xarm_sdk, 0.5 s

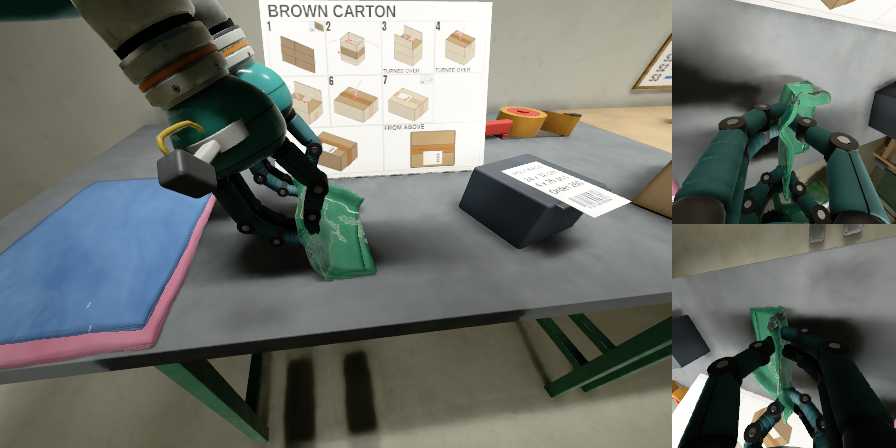R 393 7 64, -1 -40 -92, 4 92 -40, 0, tips 0 -13 146, 12 3 146, -12 4 146. L 492 5 61, -1 -39 -92, -3 -92 39, 0, tips 0 10 144, 12 -4 146, -12 -4 146. Base. Head -7 40. Camera 192 -10 236, 76 -9 -65, -12 -99 0
right.set_servo_cartesian([392.5, 7.0, 64.2, -156.5, 0.1, 177.8])
right.set_gripper_position(0)
right.move_thumb(0.0, -13.4, 145.6)
right.move_index(11.5, 3.5, 146.1)
right.move_middle(-11.5, 3.7, 146.3)
left.set_servo_cartesian([492.2, 4.7, 61.3, 157.2, 0.0, -1.8])
left.set_gripper_position(0)
left.move_thumb(0.0, 10.1, 144.2)
left.move_index(11.5, -3.6, 145.8)
left.move_middle(-11.5, -4.4, 145.5)
base.move(0.0, 0.0, 0.0)
head.move(-7.1, 40.4)

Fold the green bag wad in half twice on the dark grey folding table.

right.set_servo_cartesian([392.6, 40.3, 39.7, -163.2, 0.2, 177.7])
right.move_thumb(0.0, 13.7, 130.2)
right.move_index(11.5, -15.9, 134.9)
right.move_middle(-11.5, -16.7, 134.9)
left.set_servo_cartesian([494.3, 38.3, 38.3, 163.7, -0.1, -1.9])
left.move_thumb(0.0, -12.3, 131.5)
left.move_index(11.5, 15.5, 135.4)
left.move_middle(-11.5, 13.6, 136.4)
base.move(0.1, 0.2, 0.0)
head.move(-7.0, 40.3)
